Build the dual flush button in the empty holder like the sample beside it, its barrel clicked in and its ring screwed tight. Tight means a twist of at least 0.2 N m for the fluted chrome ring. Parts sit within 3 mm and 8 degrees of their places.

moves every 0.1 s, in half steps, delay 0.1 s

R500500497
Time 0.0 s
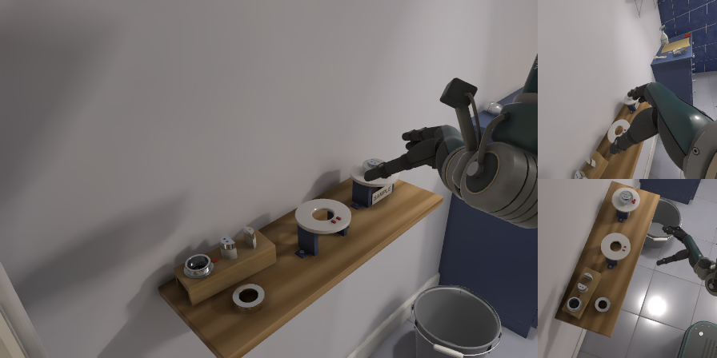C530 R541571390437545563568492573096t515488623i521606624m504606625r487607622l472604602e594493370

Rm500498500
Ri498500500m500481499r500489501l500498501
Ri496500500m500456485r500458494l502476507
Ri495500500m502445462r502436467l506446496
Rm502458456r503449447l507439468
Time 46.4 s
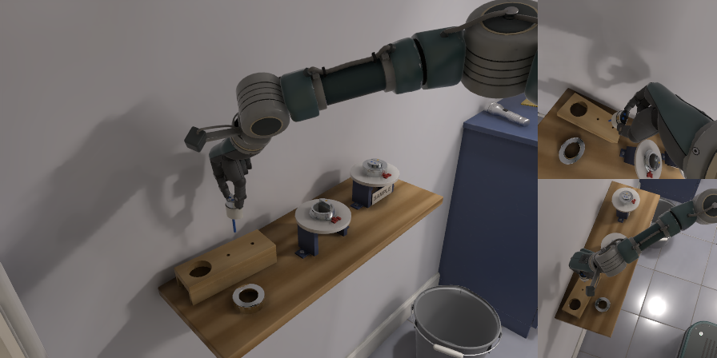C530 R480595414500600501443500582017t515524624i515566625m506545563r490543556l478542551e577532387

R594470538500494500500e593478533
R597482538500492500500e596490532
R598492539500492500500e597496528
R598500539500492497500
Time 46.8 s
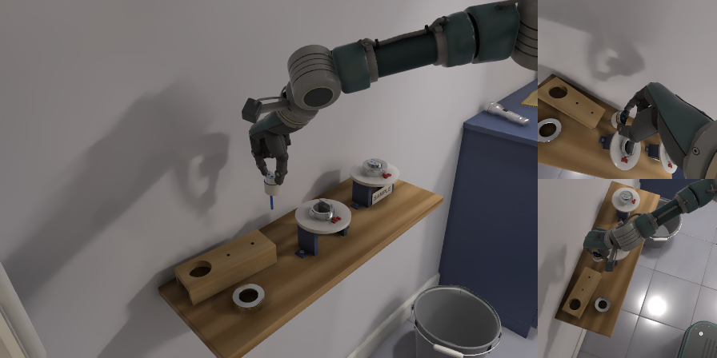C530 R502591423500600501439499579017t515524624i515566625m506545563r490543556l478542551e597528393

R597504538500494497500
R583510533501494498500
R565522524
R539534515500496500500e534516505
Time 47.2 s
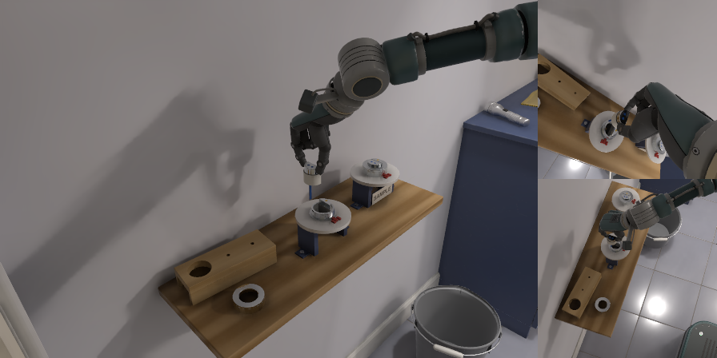C530 R517594430501600502436499577017t515524624i515566625m506545563r490543556l478542551e614530396

R518542506498498499500
R504538498
R498528496
R498516496
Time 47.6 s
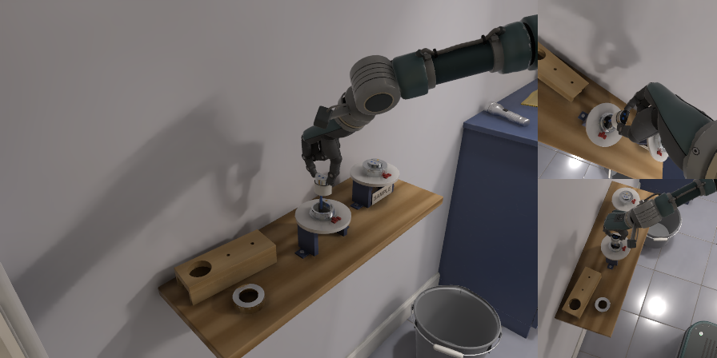C530 R519601431501600501435500576017t515524624i515566625m506545563r490543556l478542551e615533397

hold
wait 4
R500500497
R500502497
R497504498498500499500
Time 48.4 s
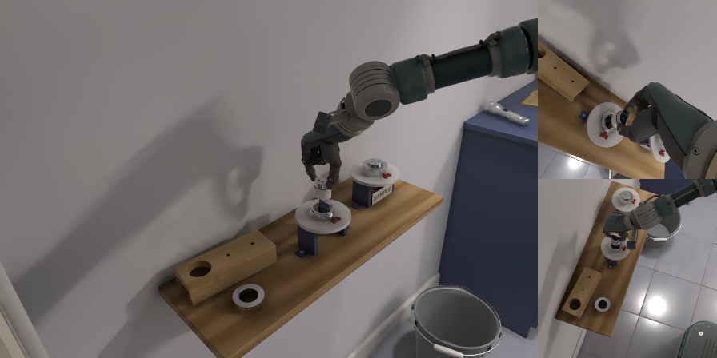C530 R519602431501600501435500576017t515524624i515566625m506545563r490543556l478542551e615534397

R497504498497498498500
R497506498
R500508497
R500510497
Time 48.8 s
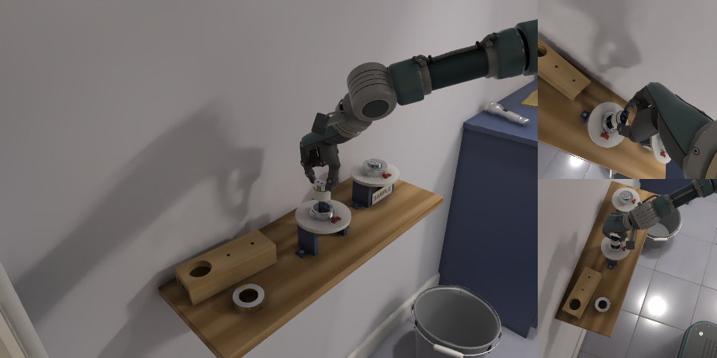C530 R519604431502600499435502576017t515524624i515566625m506545563r490543556l478542551e614535397

R501510496
R500510497
R500510497
R500510497499500502500
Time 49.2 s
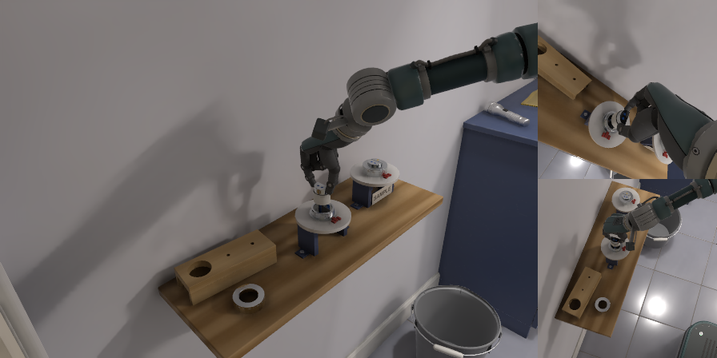C530 R519606431503600499435502576017t515524624i515566625m506545563r490543556l478542551e613536398

R500510497
R502510497499502502500
R503514500499502502500
R504518501497500500500
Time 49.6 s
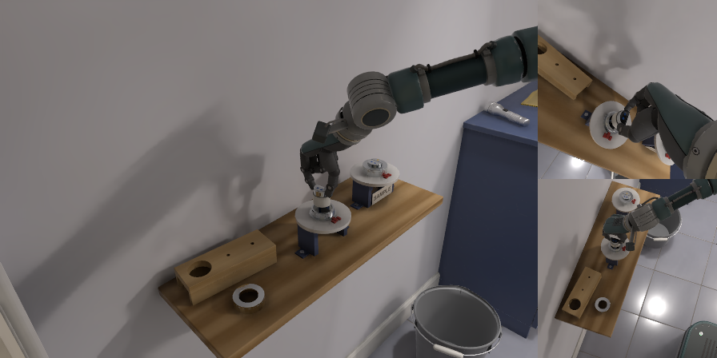C530 R519607431501600499435502576016t516524624i515566625m506545563r490543556l478542551e614537398

R504520501
R502518497t499514496i502488497
R502500497500500500500
hold
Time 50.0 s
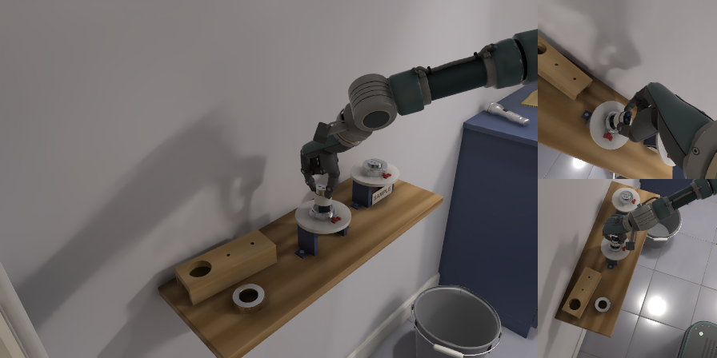C530 R519608431500600498435502576014t516525624i515564624m506545563r490543556l478542551e614538398

hold
R501502496
hold
Rt502513497
hold
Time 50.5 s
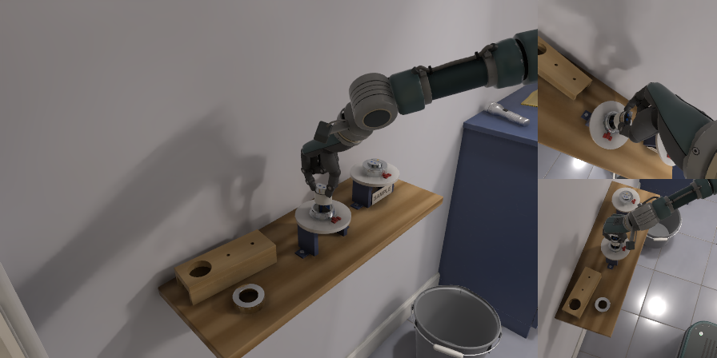C530 R519608431500600498435502576014t514526624i515565625m506545563r490543556l478542551e614538398

R501500496503502500500
R501500496504504498500
R498500493507508498500
R496500492508510496500t501509498i501492498
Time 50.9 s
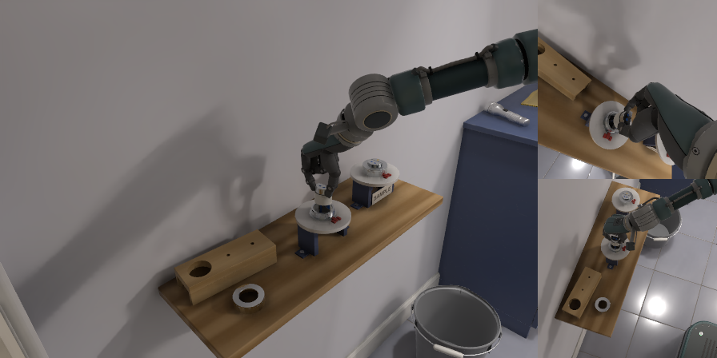C530 R519608431501600500436501577014t515526624i515565625m506545563r490543556l478542551e614537398

R496502489511510496500t501507499i501494499
R497502490508508496500t500505499i500496499r500500501l500499501
R498500493507506498500t501506499i501495499m500500501
R498500496504506498500t501507498i501493498
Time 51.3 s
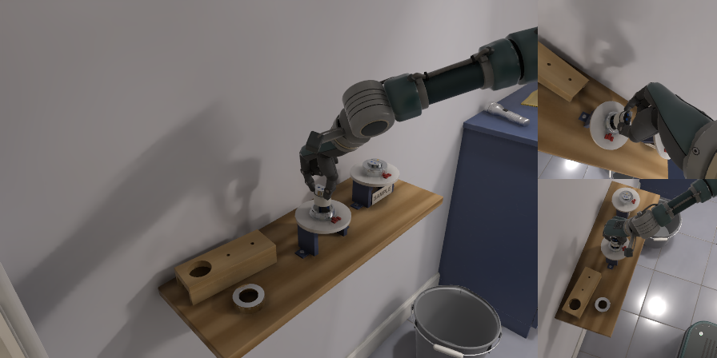C530 R518608430503600505441498581015t515526624i515566625m506545563r490543556l478542551e611536398

Rt501509498i501491498
Rt500505499i500495499
R502500497l501500500
Rm500500501r500499501
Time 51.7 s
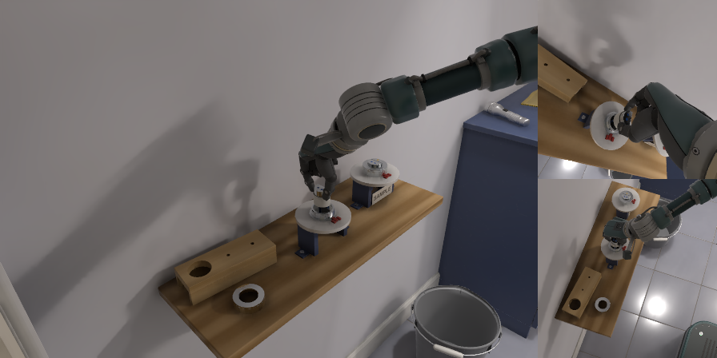C530 R518608430504600506443497582015t515526624i515566625m506545564r490543557l478541552e610536398

Rl501500501
Rt501506499i501493498
Rt501508499i502491498r500500499l500501500
Rt501510498i502490497m500500499
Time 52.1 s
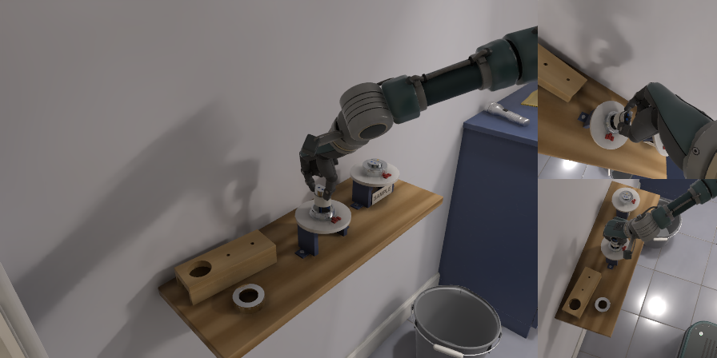C530 R518608430504600506443497582014t515526624i515565625m506544564r490542558l479541552e610536398

Rt500508498i501492498r499501498l500500499
Rt501510498i501490498l500500499
R498500496t501512497i501489497m500501499
Rt501513497i502487496
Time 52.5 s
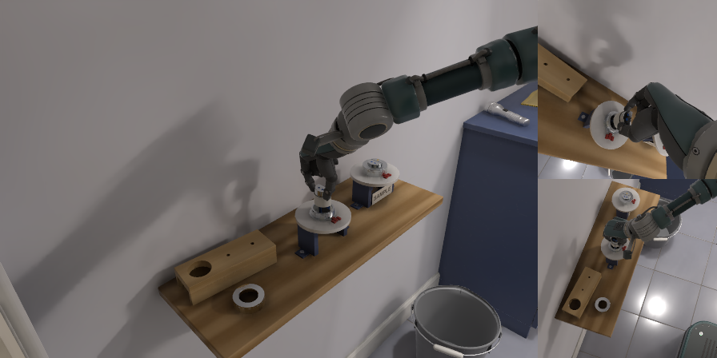C530 R518608430504600506443497582014t516526624i515565625m506545563r489543556l478542551e610536398

R496500495
Rt501509498i501491498
R498502496t500506499i500495499
R500504497m500499501r500500501l501500501
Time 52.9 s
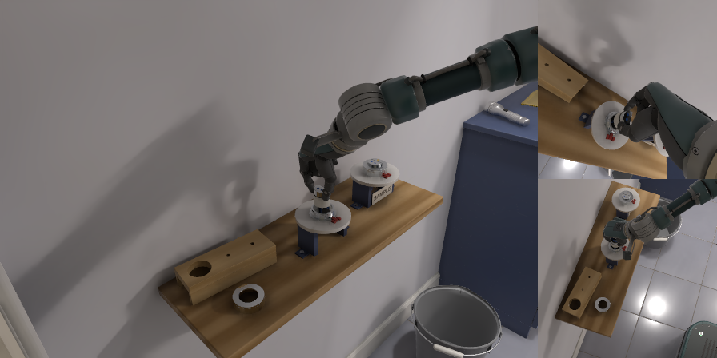C530 R518608430504600506443497582014t516526624i516565625m506545563r489543556l478542551e610536397

R500506497i501494499l501499501
R500508497t501508498i501492498
R501512498501500498500t501510498i501490498
R503514500t501511498i501489497m500501499r500500499l500500499
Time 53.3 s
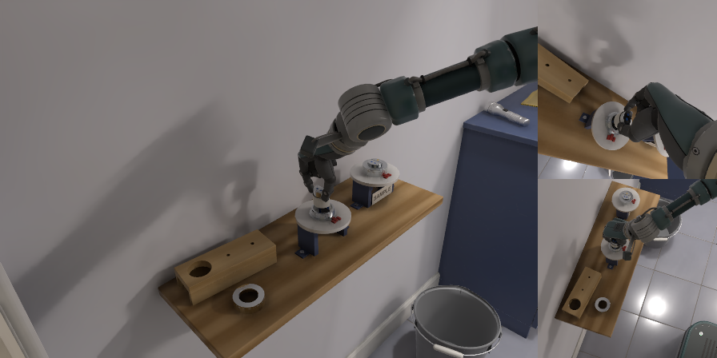C530 R517608429503600507443497582014t516526624i515565625m507544564r490543557l478541552e609536398

R501498498500500500500t501512498i502488497l500501499
Rt500513497i502487496
hold
hold
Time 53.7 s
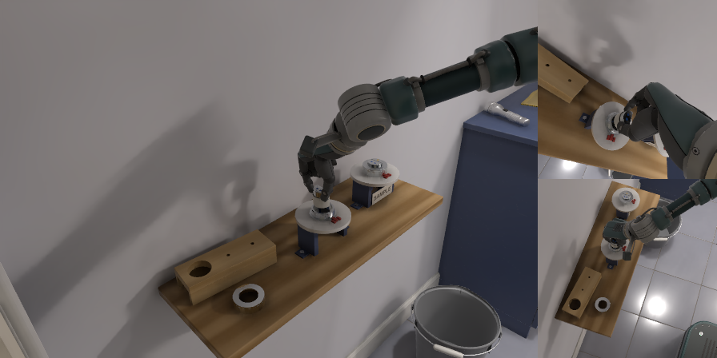C530 R517608430503600506443497582014t516527624i515565625m507545563r490543556l478542551e610536398

hold
hold
R501498498
Ri502487496
R501496498t500511497i501489497
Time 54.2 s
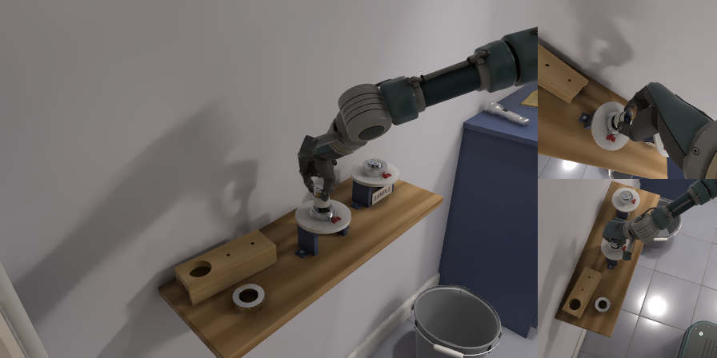C530 R518608430504600506443497582013t516527624i515565625m507545563r490543556l478542551e610536398

Rt500506499i501493499
Rm500500501
R498498496i500501501m500499502r500500501l501499501
Rt499500500i500498500
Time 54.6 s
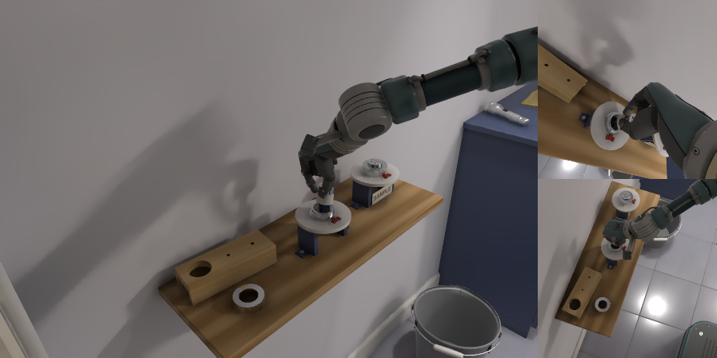C530 R518608430504600506443497582003t516533623i516558624m507545563r490543556l478542551e610536398

Rt500503500i501496499
Rt499497501i499504501m500500502r500499502l500499502
Rt500500502i500500502m500499510r500498509l500498508
Rt499501502i499501502
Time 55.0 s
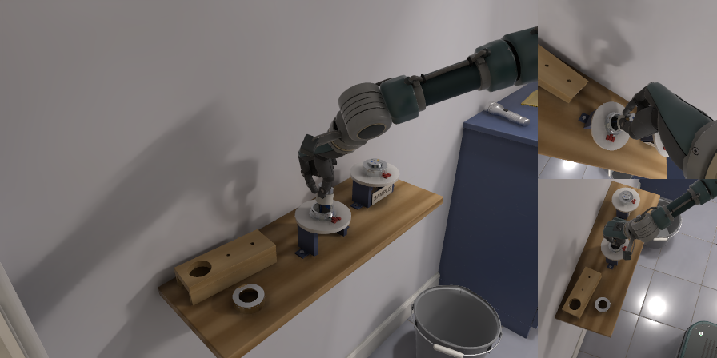C530 R518608430503600507443497582004t515532624i516559625m507544567r490541560l478540555e610536398

Rt500504500i500496500
Rt500506500i501494500
Rt500503500i500497500
Rt500494500i499508500
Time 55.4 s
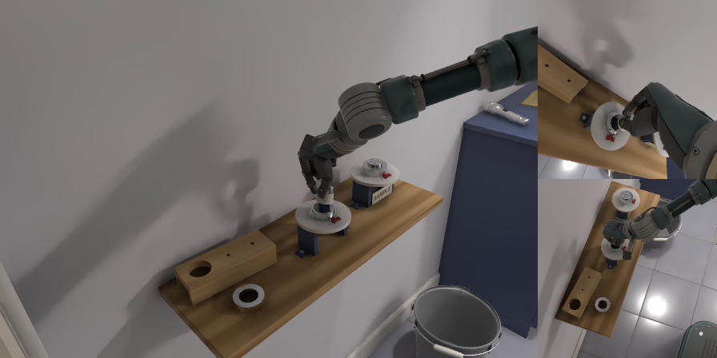C530 R518608430503600507443497582000t515537625i516554626m507543574r490541566l478539560e610536398

Rt500487500i499515499
Rt500483500i499520499
Rt500483500i500519499
Ri500512500
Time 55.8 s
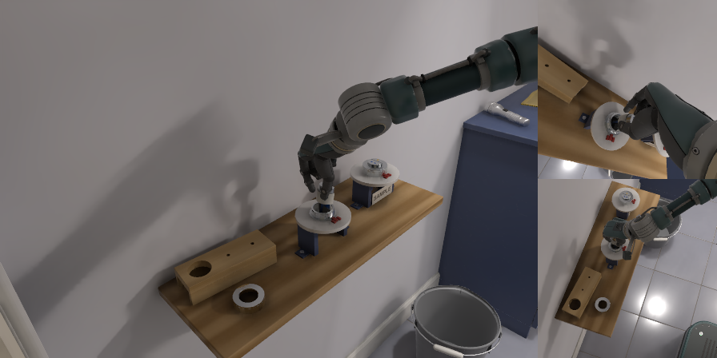C530 R518608430503600507443497582022t515521625i515573625m507543574r490541566l478539560e610536398

hold
hold
hold
hold
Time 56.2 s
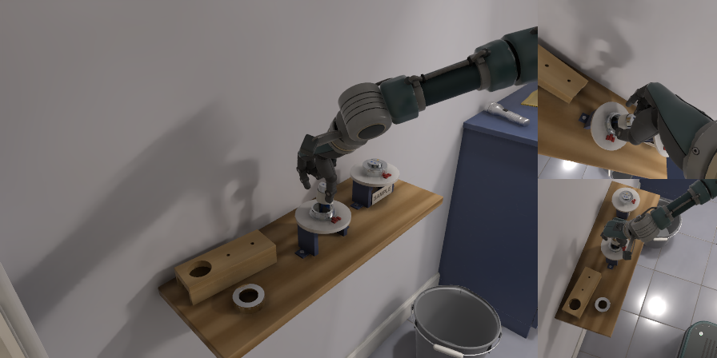C530 R518608430503600507443497582031t515515625i515579626m507543574r490541566l478539560e610536398

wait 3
R501498498499500502500
R504498501498498503500
R512496504494496505500
R515496506492496507500
R517496508490494510500
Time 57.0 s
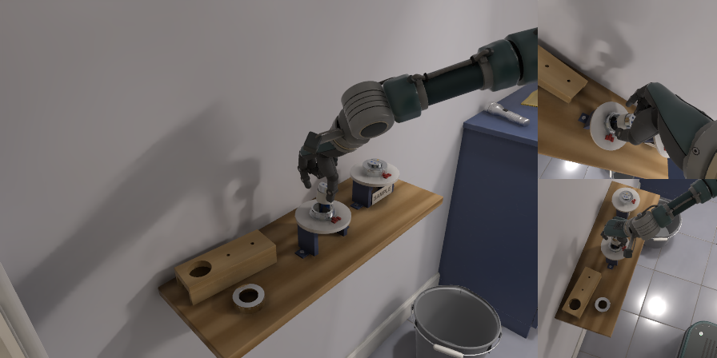C530 R519607430501600504441498581031t515515625i515579626m507543574r490541566l478539560e614537398

R514496508488494509500
R512496507490496507500
R509496504494496505500
R507496500498498503500
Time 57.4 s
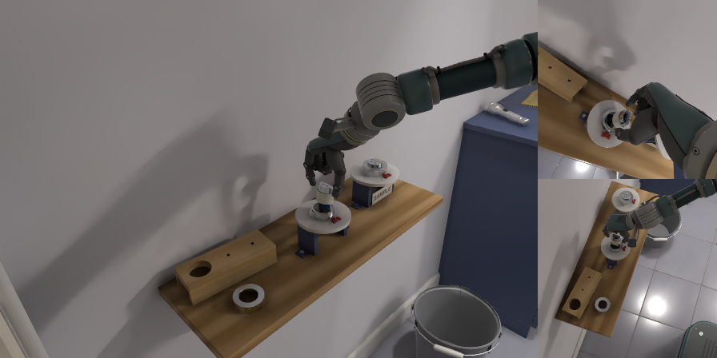C530 R522607432495600496439500579031t515515625i515579626m507543574r490541566l478539560e619539398

hold
hold
Rt500503500i500499500
Rt500507500i500495500
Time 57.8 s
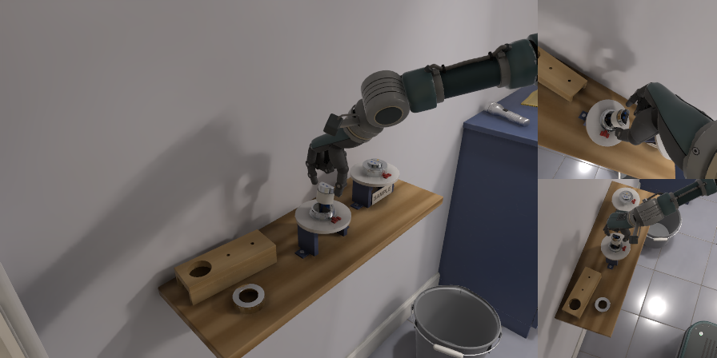C530 R522607433494600496438500579031t515515625i515579626m507543574r490541566l478539560e620539398

hold
Rt500505500i500495500
Rt500505500i500494500
Rt500504500i500494500
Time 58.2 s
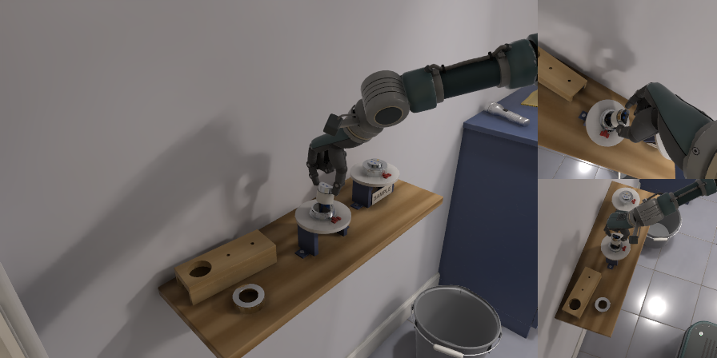C530 R522607433494600496438500579019t515523625i515571626m507543574r490541566l478539560e620539398

Rt500505500i500494500
Rt500505500i500494500
Rt500503499i500496499
R500500497t500507498i500492498m500500498r500500498l501500498
Rt500511497i501489497m500500497r500500497
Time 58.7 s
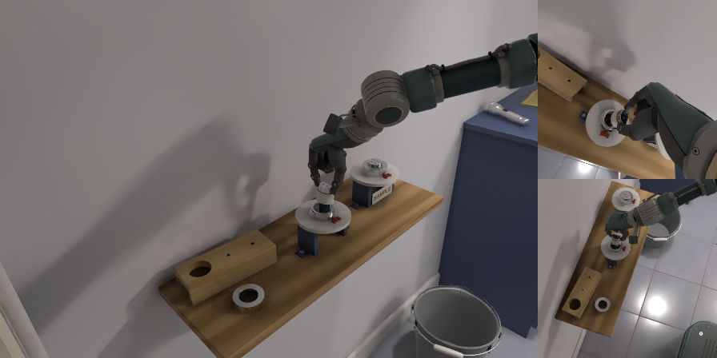C530 R522607433494600496438500579016t515525625i515568626m507543574r490541566l478539560e620539398

Rt501511497m500500497l501501497
Rt501512497i502488497m500500497r500500497
Rt501512497m500500497r500500497l501500497
Rm500500497l500500498
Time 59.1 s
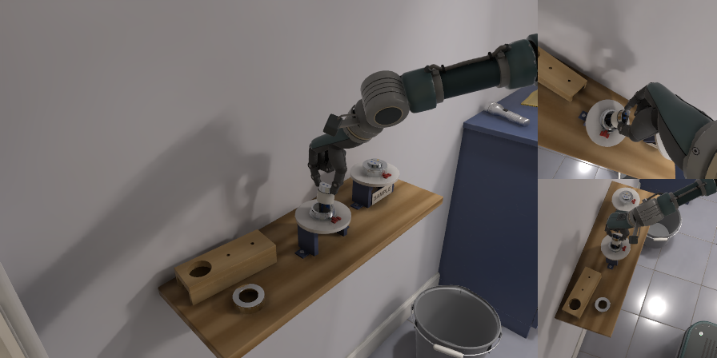C530 R522607433494600496438500579015t515526624i515568625m507543570r490541562l479540556e620539398

Rt501512497m500500497r500500497l500500498
Rm500500497l500500498
Ri501487497m500500497r500501497l500501498
hold
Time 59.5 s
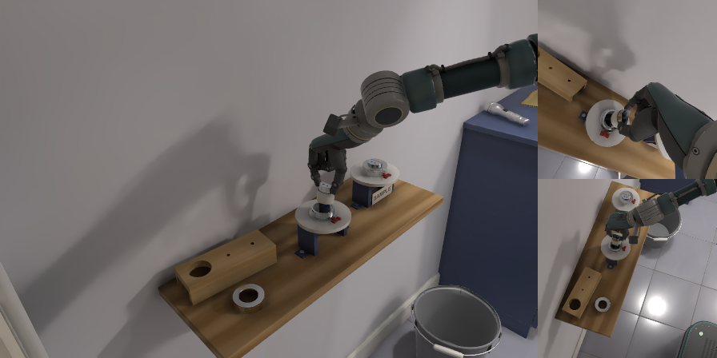C530 R522607433494600496438500579015t515526624i515568625m507543566r490541559l479540554e620539398

Rm500500497r500501498l500501498
hold
hold
R500496497m500502499r500501499l500501499
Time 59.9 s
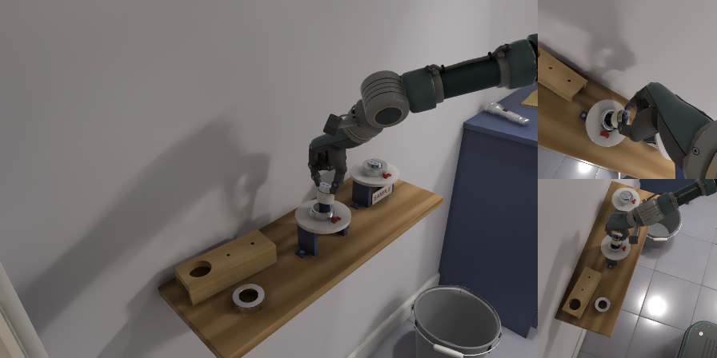C530 R522607433494600496438500579015t515526624i515568626m507544563r490542557l478541552e620539398

R498496496501500498500
R496496495504500495500
R494496491508500493500
R491498488510502490500
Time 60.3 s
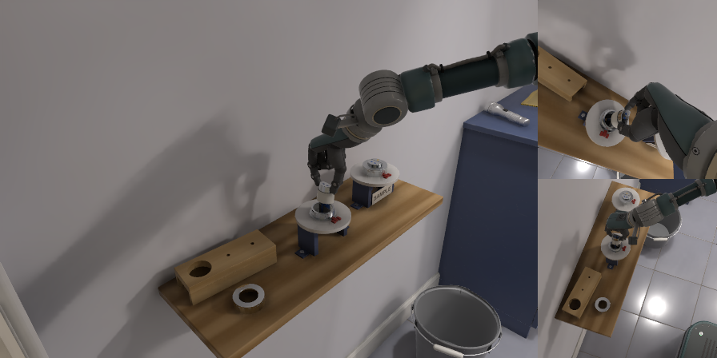C530 R522606432497600498438500579016t515526624i515568626m507545563r490542556l478542551e618538398

R490498487512502487500
R487500488511502486500
R488500486511502486500
R491502488511500488500e468488496
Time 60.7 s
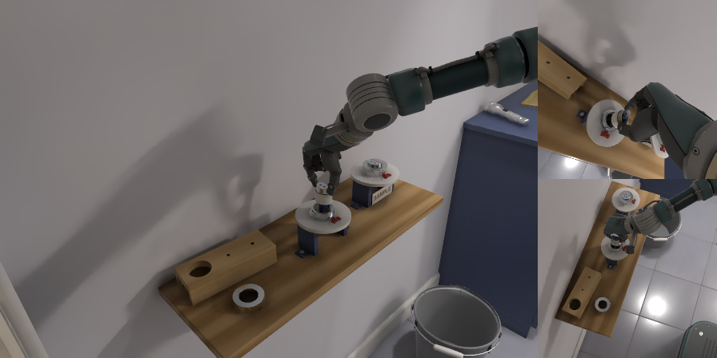C530 R520606431506600506440499580016t515526624i515568626m507545563r490542556l478542551e612536398

R494502491510500490500
R495502494t501514497i503486496r499501499
R498502496502500497500i503485496
R500502497501500498500t501515497
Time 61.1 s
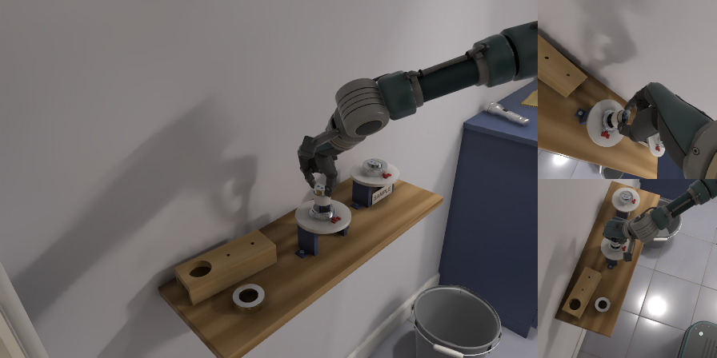C530 R519607430511599510439498580016t515526624i516567625m507545563r490543556l478542551e608534397

Rt501515496
hold
hold
hold
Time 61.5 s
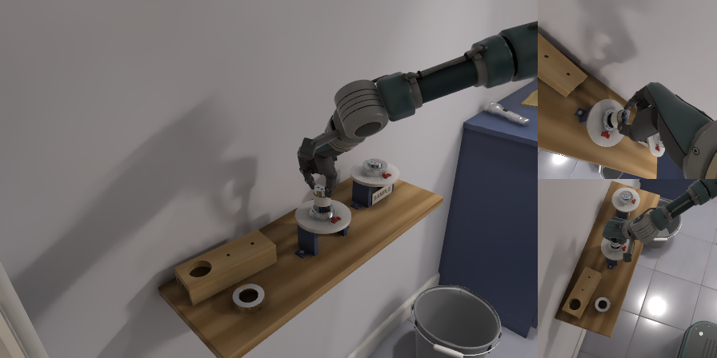C530 R519607430511599510439498580016t515526624i516568625m507545563r489543556l478542551e608534397

R498498496501502498500
R498498496502504497500
R496498495502506497500
hold
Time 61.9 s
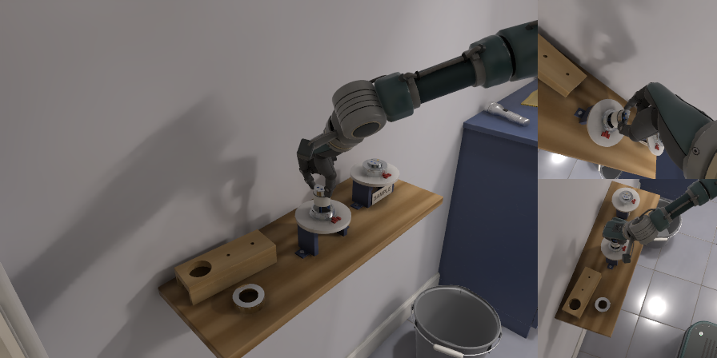C530 R518606430513599511442499581016t515526624i516568625m507545563r489543556l478542551e607534397

R498500496503502500500
R500502497
R499506494
R500506497
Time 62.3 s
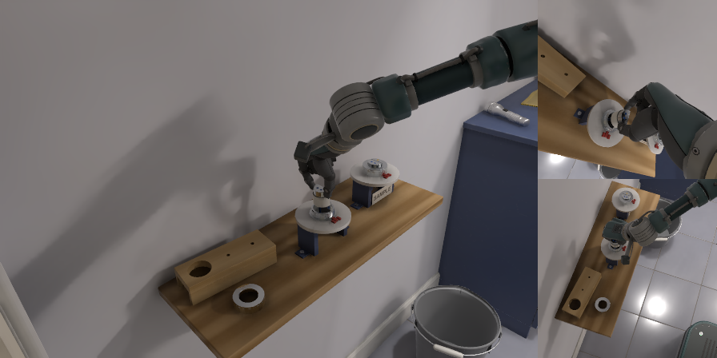C530 R518607429513598512442498582016t515526624i516568625m507545563r489543556l478542551e606534397

R500506497499500502500
R501506498
R503504500498500503500
R501504498
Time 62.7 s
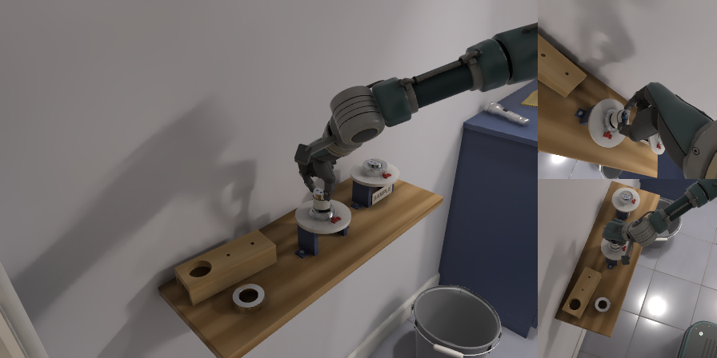C530 R519609430512599511442498582016t515526624i516568625m507545563r489543556l478542551e607535397

R501500498499498502500
R500500497
hold
hold
